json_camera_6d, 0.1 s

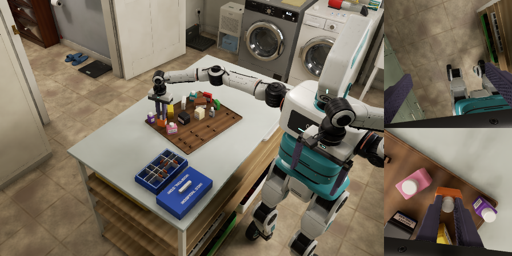R -172 -64 1842, -1 75 66, -92 -26 28, 21. L 376 153 1008, -1 75 66, -67 -50 55, 128. Base. Camera 1259, 1 -75 -66
{"right": {"position": [-0.172, -0.064, 1.842], "rotation": [-0.385, 0.606, -0.696, -0.923, -0.264, 0.280], "gripper": 0.021}, "left": {"position": [0.376, 0.153, 1.008], "rotation": [-0.738, 0.439, -0.513, -0.675, -0.495, 0.547], "gripper": 0.128}, "base": [0.000, 0.000, 0.000]}

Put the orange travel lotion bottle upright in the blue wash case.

{"right": {"position": [-0.171, -0.093, 1.809], "rotation": [-0.393, 0.604, -0.694, -0.920, -0.269, 0.286], "gripper": 0.000}, "left": {"position": [0.377, 0.153, 1.008], "rotation": [-0.738, 0.439, -0.513, -0.675, -0.495, 0.547], "gripper": 0.128}, "base": [0.000, 0.000, 0.000]}
